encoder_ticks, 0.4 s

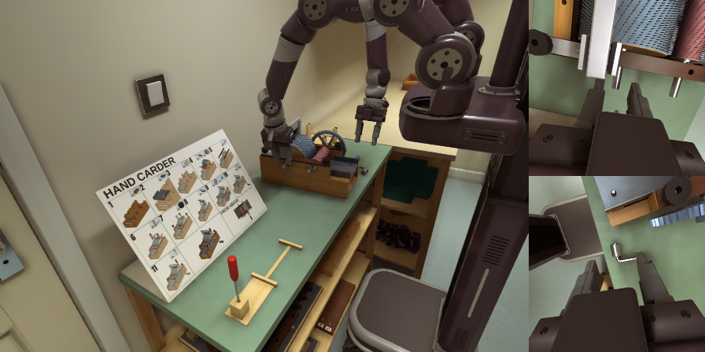R joints -11 27 43 119 -48 -20 -28, 282 -86 138, 1 26 -97, 100 -6 0, 50. L joints 8 42 35 77 37 32 -125, 480 174 139, 3 -31 -95, -100 -10 0, 32. Torso joints 820. Base. Camera -5 954 581, 52 -71 -48, -83 -56 -7
1918,2353,2541,3406,1498,1823,1730,50,2133,2530,2447,2926,2467,2408,630,32,820,0,0,2048

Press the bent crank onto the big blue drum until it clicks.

1913,2451,2682,3230,1616,1774,1595,50,2133,2530,2447,2927,2468,2407,629,32,820,0,0,2048
